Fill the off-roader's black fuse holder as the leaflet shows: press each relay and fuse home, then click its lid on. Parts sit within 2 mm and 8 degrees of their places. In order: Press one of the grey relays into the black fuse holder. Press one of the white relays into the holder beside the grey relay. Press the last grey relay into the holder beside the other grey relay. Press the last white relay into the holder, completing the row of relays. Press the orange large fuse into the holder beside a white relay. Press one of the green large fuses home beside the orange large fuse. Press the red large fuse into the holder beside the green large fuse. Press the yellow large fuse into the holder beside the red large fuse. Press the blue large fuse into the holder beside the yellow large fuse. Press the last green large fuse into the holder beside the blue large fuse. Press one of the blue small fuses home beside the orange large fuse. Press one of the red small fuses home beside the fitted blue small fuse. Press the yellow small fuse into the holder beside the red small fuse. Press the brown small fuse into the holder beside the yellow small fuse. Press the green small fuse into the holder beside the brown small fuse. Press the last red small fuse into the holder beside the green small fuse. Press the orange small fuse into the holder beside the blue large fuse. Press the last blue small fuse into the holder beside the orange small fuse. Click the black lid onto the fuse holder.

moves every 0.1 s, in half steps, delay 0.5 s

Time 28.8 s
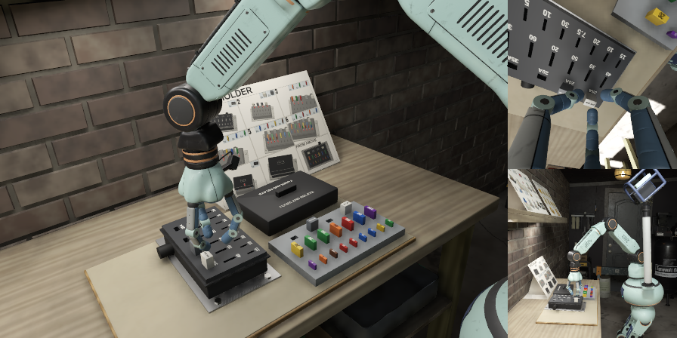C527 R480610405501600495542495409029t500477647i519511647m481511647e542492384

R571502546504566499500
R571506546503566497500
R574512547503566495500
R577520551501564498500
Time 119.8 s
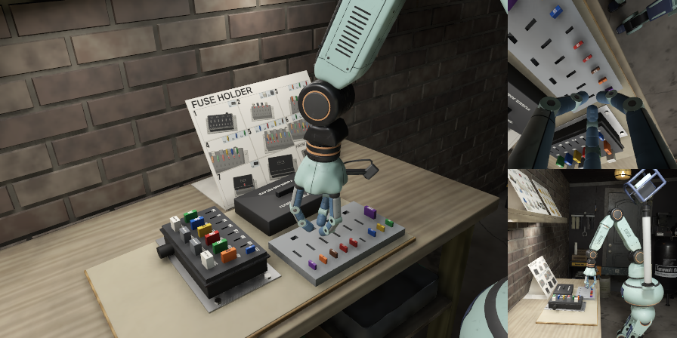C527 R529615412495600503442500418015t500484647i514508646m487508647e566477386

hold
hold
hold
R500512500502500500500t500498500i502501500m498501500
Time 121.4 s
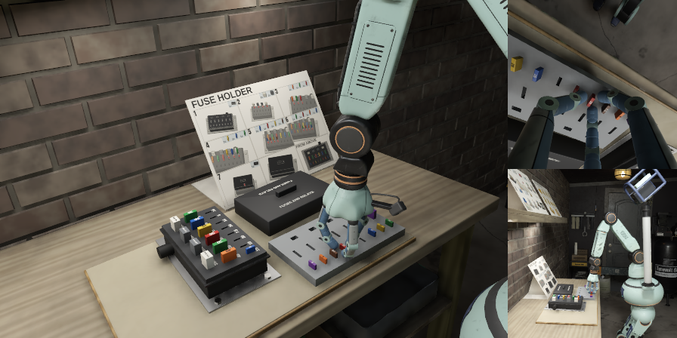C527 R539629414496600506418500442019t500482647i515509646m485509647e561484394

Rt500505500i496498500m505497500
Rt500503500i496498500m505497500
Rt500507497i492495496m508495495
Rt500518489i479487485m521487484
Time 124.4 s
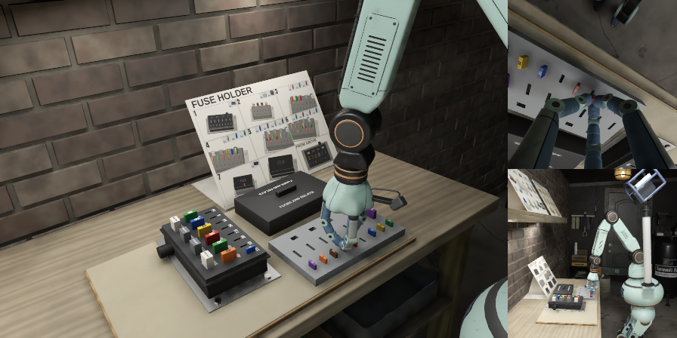C527 R539626414496600506419500442000t500491646i505506644m495506644e564481392

R427474498500430500500
R427482498500430500500
R429492495500432500500
R427498496502430500500
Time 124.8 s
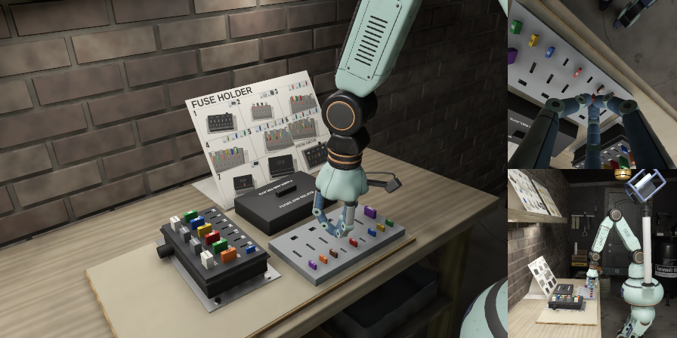C527 R532615414495600505436501423000t500491646i505506644m495506644e567476385

R425500496502430500500
R420500495500432500500
R422504495500440502500
R429508495500450502500
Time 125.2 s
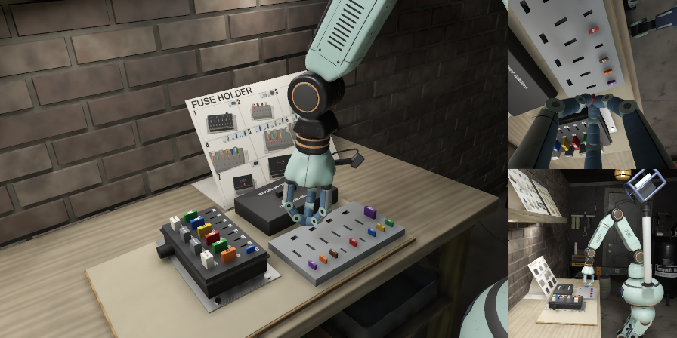C527 R518610413493600503477501403000t500491646i505506644m495506644e564477384

R446512497500464502500
R468516498500480502500
R485514500
hold
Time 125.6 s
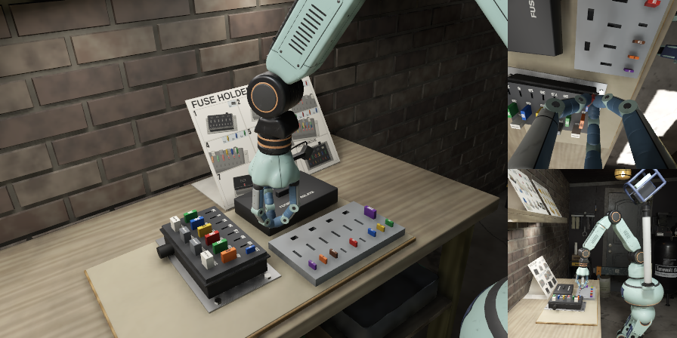C527 R501610412494600500530502405000t500491646i505506644m495506644e556482385

hold
R500502500
R502510500499500502500
R502520500497502503500
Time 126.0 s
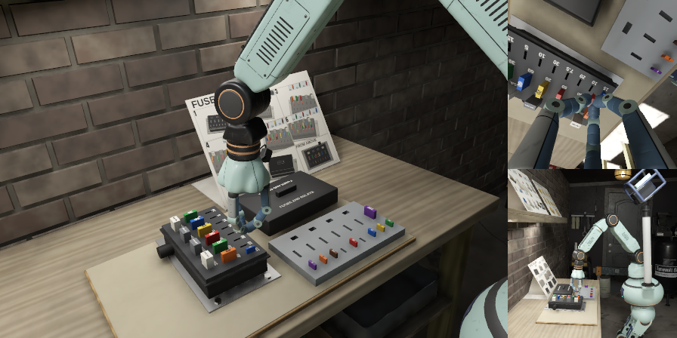C527 R489612411493600498555502417000t500491646i505506644m495506644e548488386

R502522501
R500522502
R500516500
R500512498
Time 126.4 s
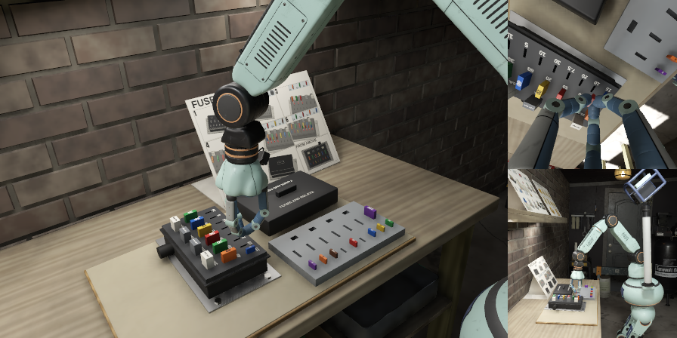C527 R489613411493600498555503417000t500491646i505506644m495506644e547489386

R500512500
R500514500
R500516500t500527481
R500518500
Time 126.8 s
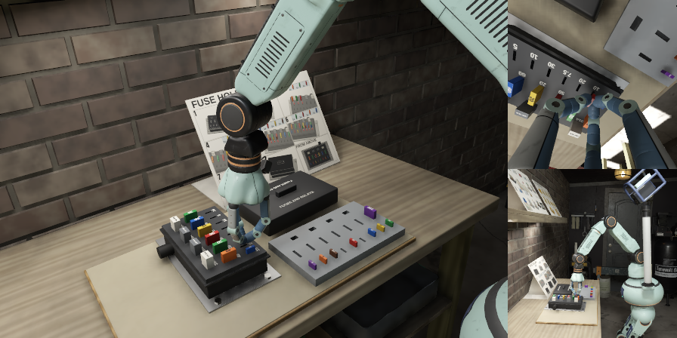C527 R489618411492600497555502416000t500491646i505506644m495506644e546491388

R500520500
R500520500
R500520498
R500518498
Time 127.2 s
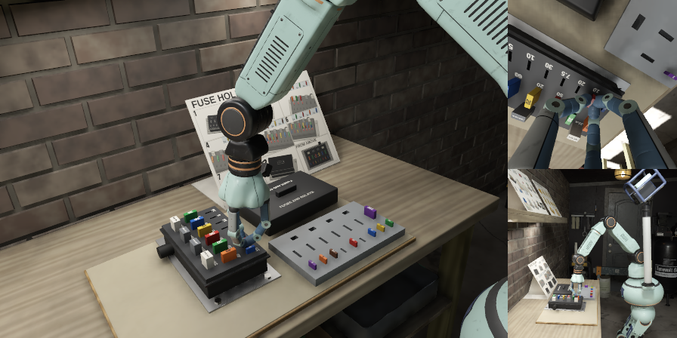C527 R489620411491600497555502416000t500491645i505506644m495506644e545492388

R500508498
R500498498
R500498500
R500498500
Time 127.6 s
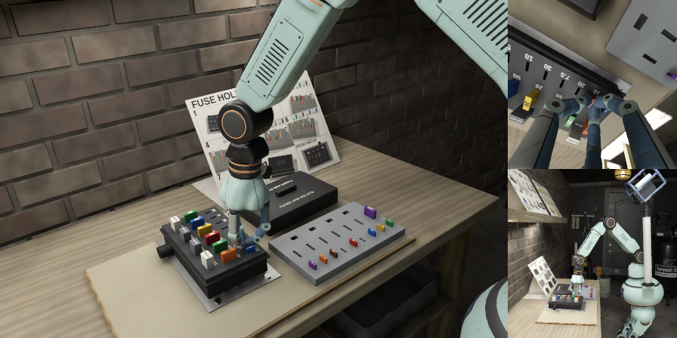C527 R489621411491600498555503416000t500492645i505507644m495506644e544492388

hold
hold
Rt500515492i484489488m517489488
Rt500499500i499500500m501500500
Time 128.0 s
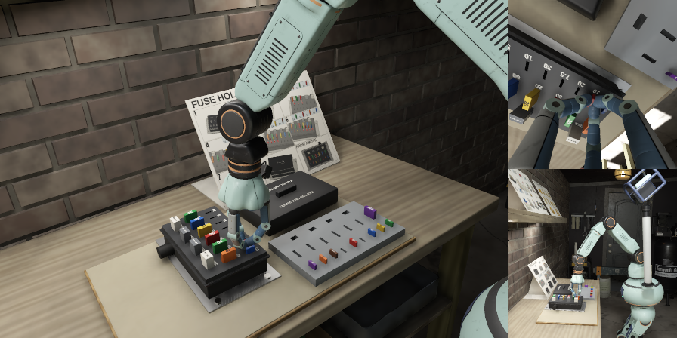C527 R489621411492600497555502416000t500491645i505506644m495506644e545492388

Rt500498500i502501500m498501500
Rt500497500i502501500m497501500
Rt500499499m498501499
Rt500499499
hold
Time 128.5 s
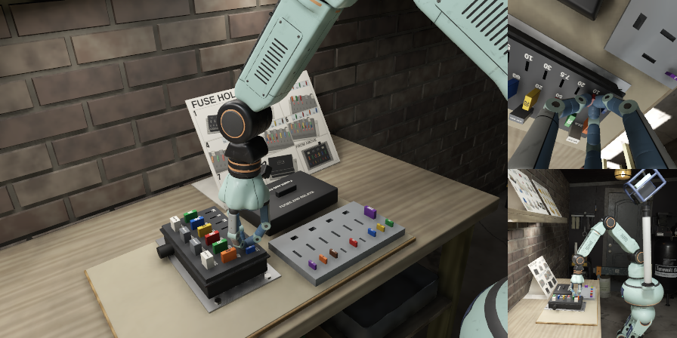C527 R489620411492600497555502416002t500490646i506507645m495506645e545492388

hold
R500490500i501500499
R500470500
R520462505500508500500
R555466513500522500500t500499501i502500501m497500501
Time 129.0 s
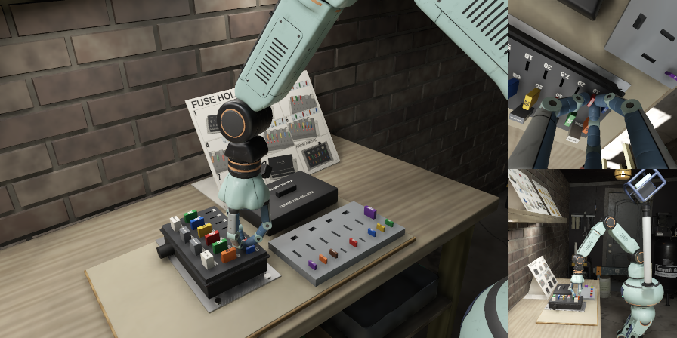C527 R489620411492600497555502416007t500487645i508508645m492508645e545492388

R586478522500540498500t500498501i503500502m496500501
R606490527500556498500i504500502m496500502
R611498530500564498500
R606500529500568498500i503500501m498500501
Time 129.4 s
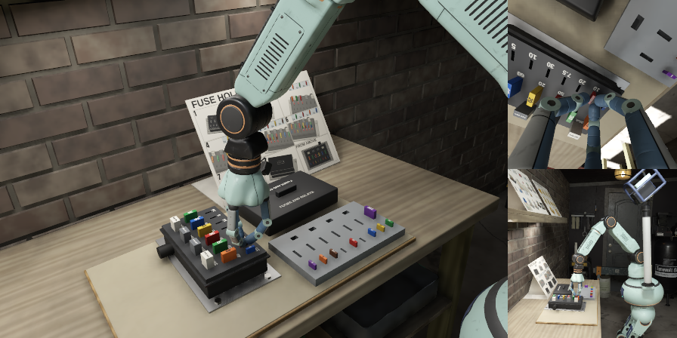C527 R489616411491600497554502416008t500487645i508508644m492508645e548489387

R599500527500568498500
R597500525500568498500
R597502525498568499500t500499500
R599506527498568499500
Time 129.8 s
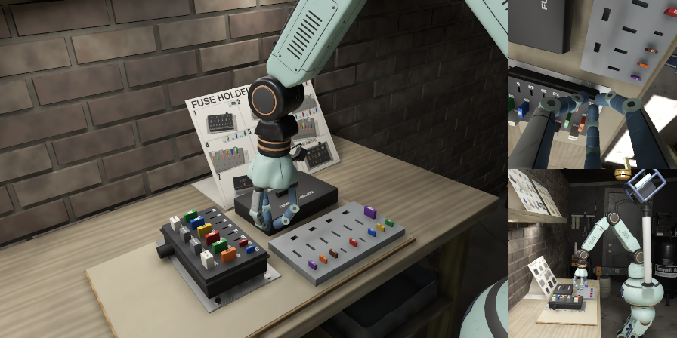C527 R509612416491600500523502403013t500485646i511508646m488508646e560481388

R599514527500568498500
R599522527500562498500
R588530523500550498500
R570538517500538498500
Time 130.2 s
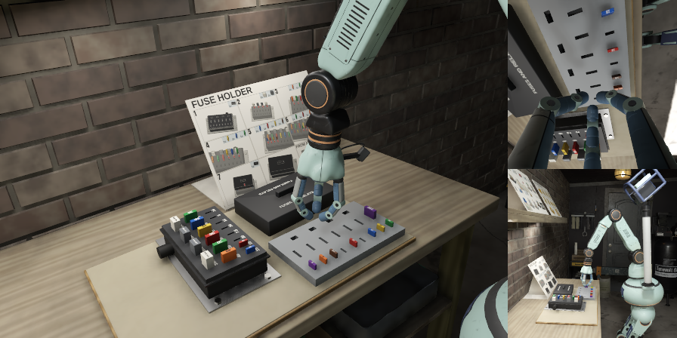C527 R531612422492600503471501404015t500485646i513508646m487508647e571476389

R546538511500526498500
R522534507500514498500
R507522502501506498500
R502510501
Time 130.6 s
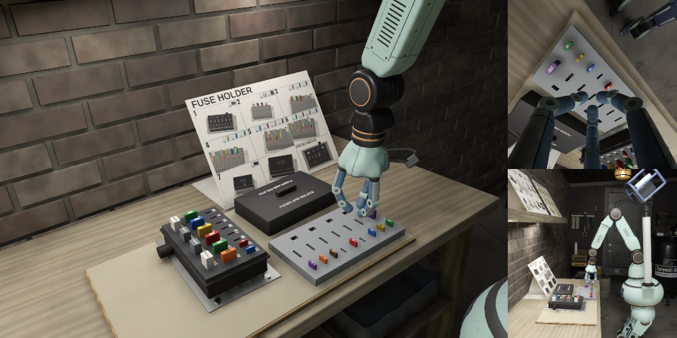C527 R550615427494600505433500425015t500484646i514508646m487508647e577476391

hold
hold
hold
R500510500t500498500i502501500m498501500
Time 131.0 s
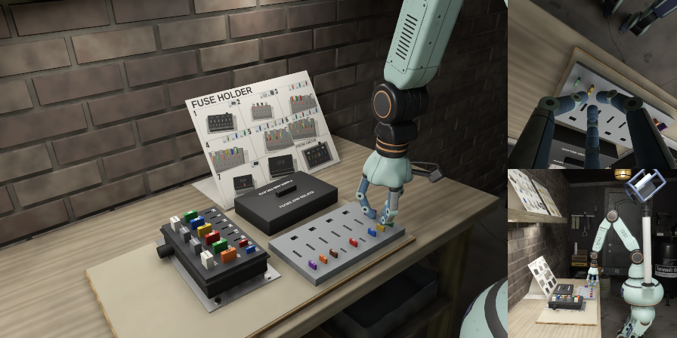C527 R561623430496600505419500442015t500484646i514508646m487508647e577480400

R500522500
R500524500m498501500
R500518500
hold
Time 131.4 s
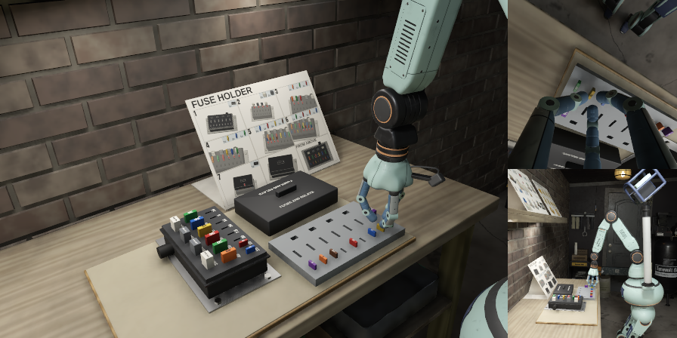C527 R561624430496600506418500442015t500484646i514508646m487508647e577480400

R500502500
hold
hold
Rt500504500i497498500m504497500
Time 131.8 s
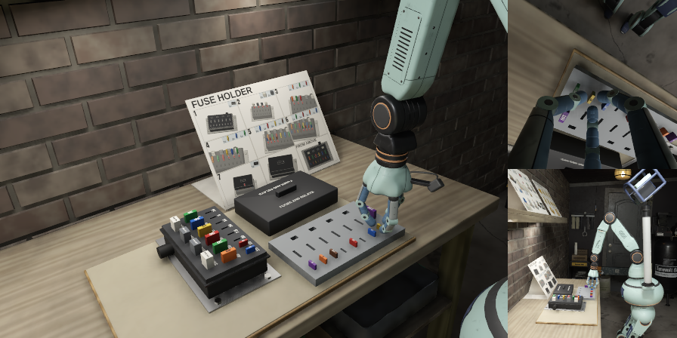C527 R561628430496600506418500442019t500482646i515509646m485509647e575483404

hold
Rt500504500i496498500m504497500
Rt500504501i496498501m505497500
Rt500504500i496498500m505498500
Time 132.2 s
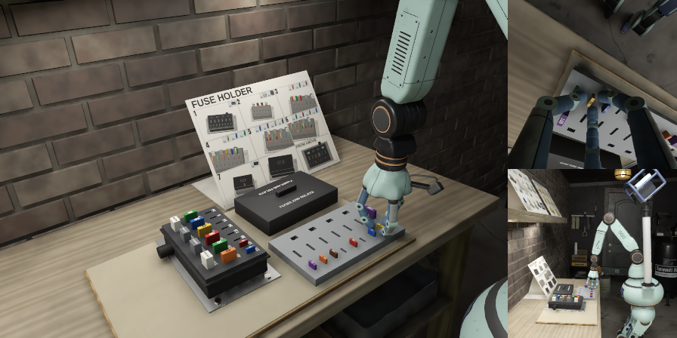C527 R561629430496600506418500442019t500482646i515509646m485509647e575483404

Rt500501500i496498500m505497500
Rt500511494i487492491m513492491
Rt500521486i475485480m524485479
Rt500530479i470481470m530481469
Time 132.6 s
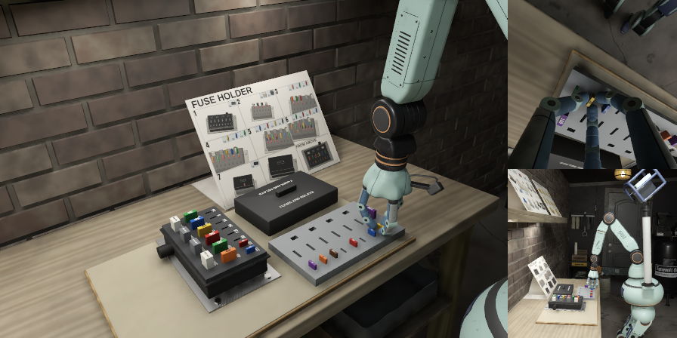C527 R561629430496600506418500442011t500486646i512507646m488506647e575483404

Rt500528480i471482472
Rt500527481m529481471
hold
hold
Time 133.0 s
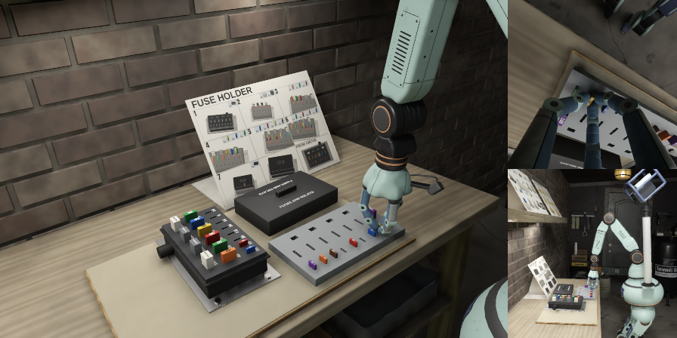C527 R561629430496600506419500442004t500488647i508505646m494505647e575483404

hold
hold
hold
R500498500
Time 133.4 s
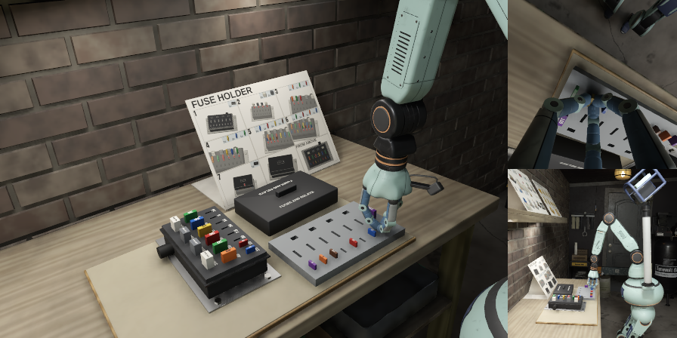C527 R561629430496600506418500442000t500490645i506505644m496505644e575484404

R500494500
R500494500
R500494500
R500492500
R500492500
R500494500
R500496500
hold
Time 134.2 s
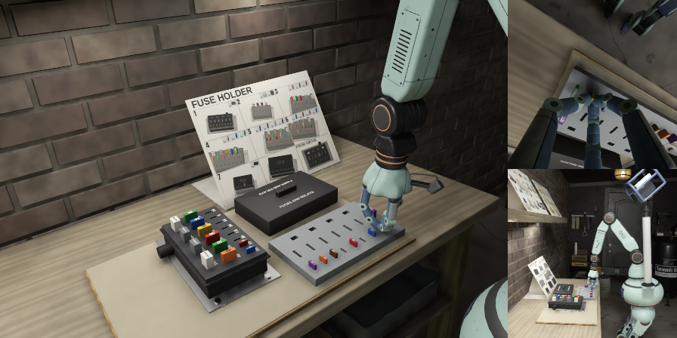C527 R561628430496600506419500442000t500490645i506505644m496505644e576483403

hold
R496482499500496500500
R487464499500490500500
R464452495500478500500
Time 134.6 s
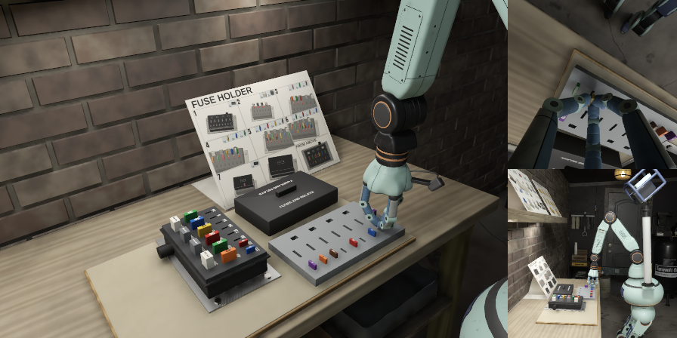C527 R561626430496600506419501442000t500490645i506505644m496505644e576482402

R437448489500464500500
R411454483500450500500
R394462481500438500500
R392474482500434500500
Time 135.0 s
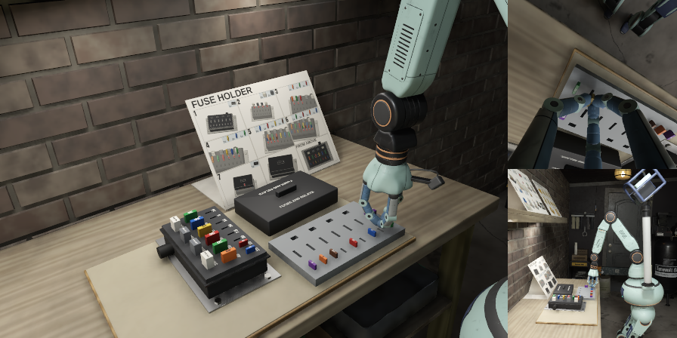C527 R561623430496600506420500440000t500490645i506505644m496505644e577479398

R394486481500432500500
R394494481500430500500
R396498481500432500500
R394500481499432502500
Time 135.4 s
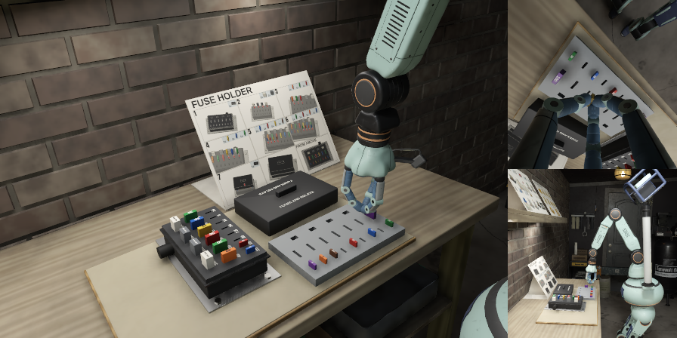C527 R545613427495600505442501419000t500490645i506505644m496505644e574475389

R392502482499432502500
R392502482500438502500
R398502480500446502500
R413504483500460502500
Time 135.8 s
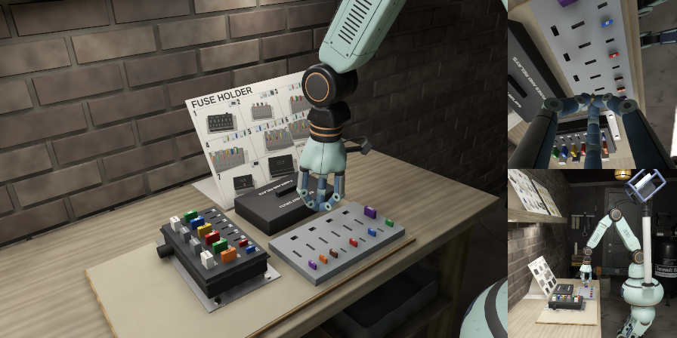C527 R522610423494600503490502401000t500490645i506505644m496505644e564479388

R431510488500472502500
R455514495500482502500
R477516498499492502500
R491510498
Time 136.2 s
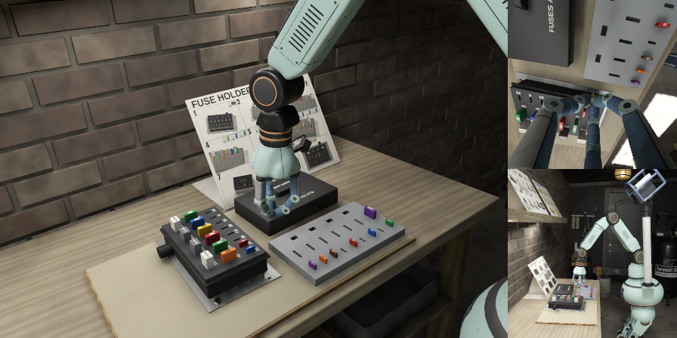C527 R499610419493600500538502407000t500490645i506505644m496505644e553486388

R500504498500500502500
hold
hold
R502510501498502499500
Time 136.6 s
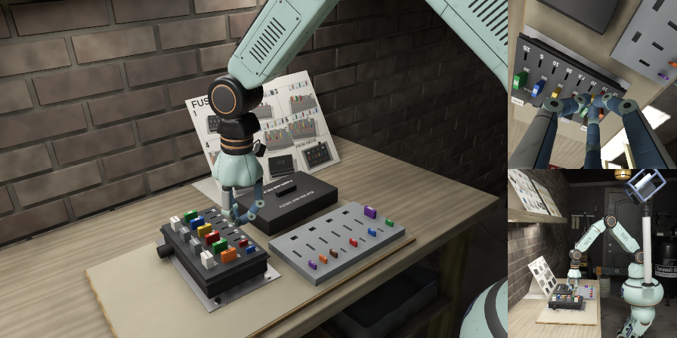C527 R486612416494600498555502417000t500490645i506505644m496505644e546491388

R502520501495504497500
R502524500
R502520500
R502516500
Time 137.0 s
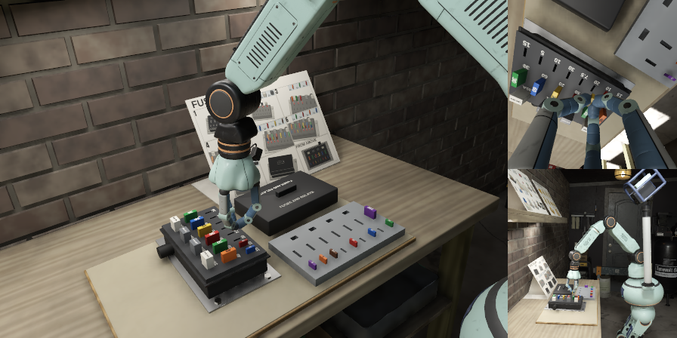C527 R485613416492600498556503417000t500490645i506505644m496505644e546491388

R500514500
R498512500
R500512500
R500514500t500526482
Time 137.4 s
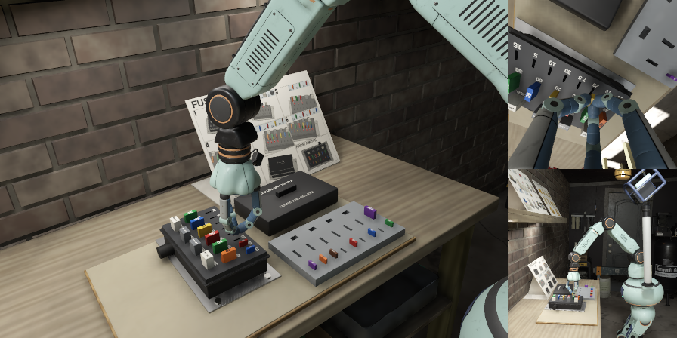C527 R486617416494600496554500416000t500490645i506505644m496505644e544494390

R500518500
R500520500
R500522500
R502518500
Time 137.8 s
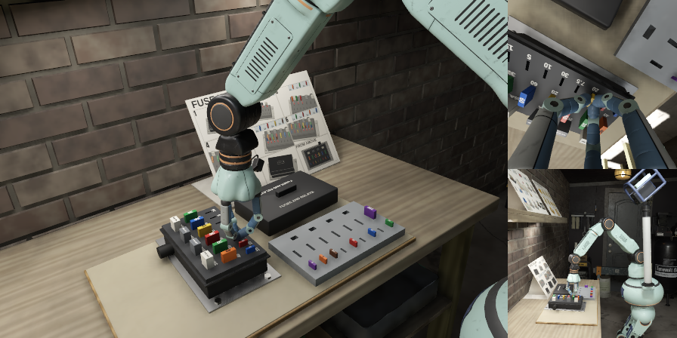C527 R485619416494600496554500416000t500490645i506505644m496505644e543495391

R502516500
R502506500
R502498500
R500496500
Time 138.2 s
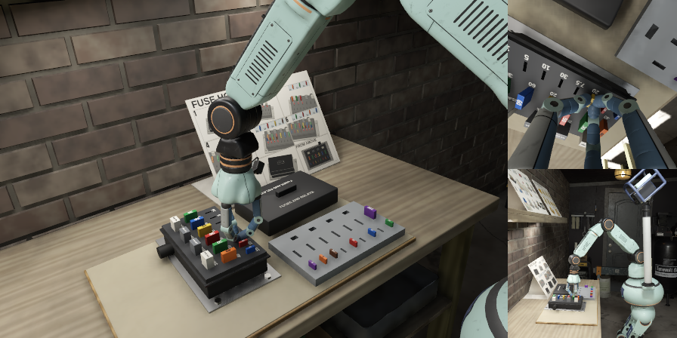C527 R485621416493600497554501416000t500491644i505505644m496505644e542496391

Rt500526482
hold
hold
Rt500514492i484490488m516489487
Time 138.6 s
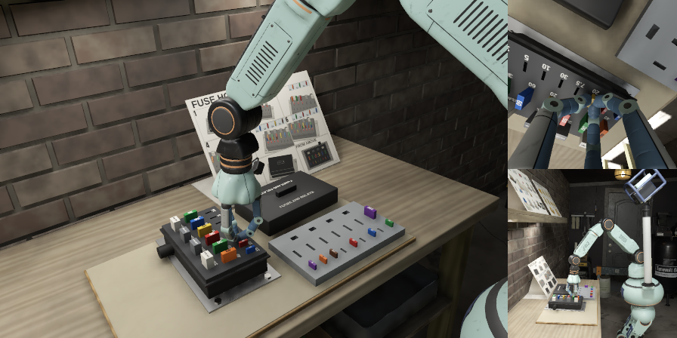C527 R485621416493600497554501416000t500490645i505505644m496505644e543496391

Rt500499500i499500500m501500500
Rt500498500i502501500m498501500
Rt500498500
hold
hold
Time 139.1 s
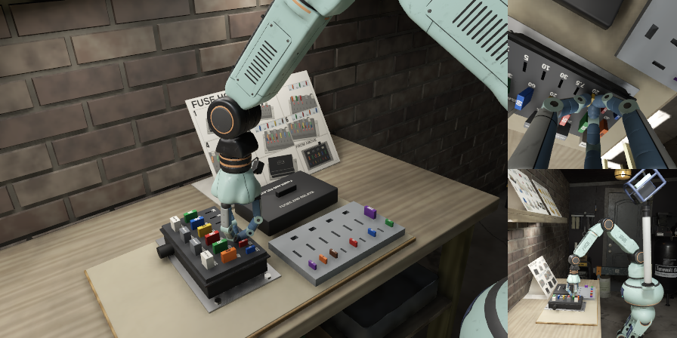C527 R485621416494600496554500416000t500490645i506505644m496505644e542496391

R500490500
R500474500
R516466498500510500500
R540466494501526498500i502501501m496501501
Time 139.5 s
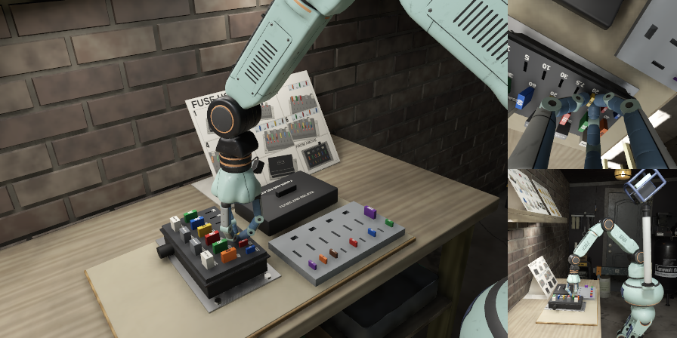C527 R485620416494600496554500416006t500487645i508507644m493507645e543496391

R560474491501542498500t500499501i504501502m495501502
R568488491501554498500t500498501i504501502m495501501
R568498491499560496500i504501502m496501501
R564500490499562496500
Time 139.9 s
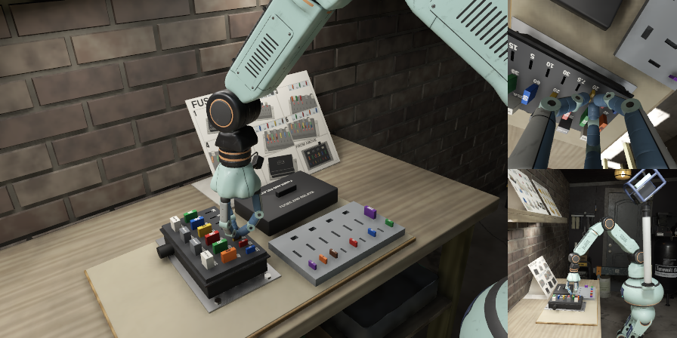C527 R487616416494600496552500414006t500487645i508506644m493506645e545492390

R562500493499564496500
R560502491499562496500t500499500
R558504492499560496500
R560508493499562496500
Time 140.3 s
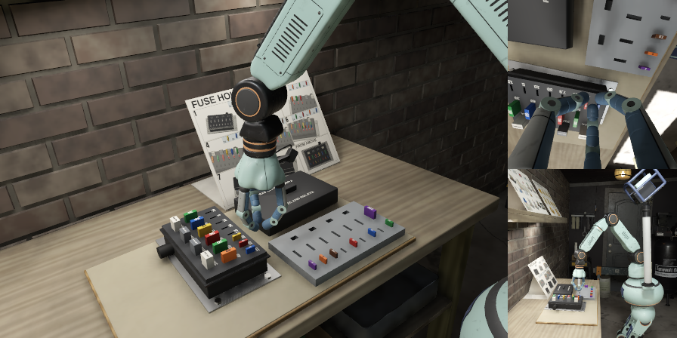C527 R501612414494600499516500401012t500485646i512507646m488507646e554484387

R562514493499562496500
R564520492499562496500
R558528492497556497500
R548536492498548499500
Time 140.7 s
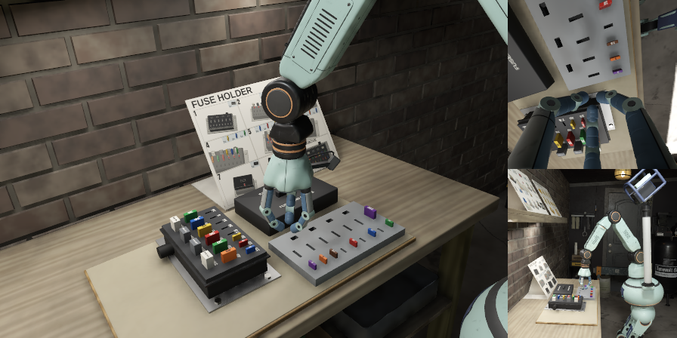C527 R514613412497600501468500405015t500484646i513508647m487508646e560480385

R532538496500534498500
R514530499500518498500
R506520499500508498500
hold
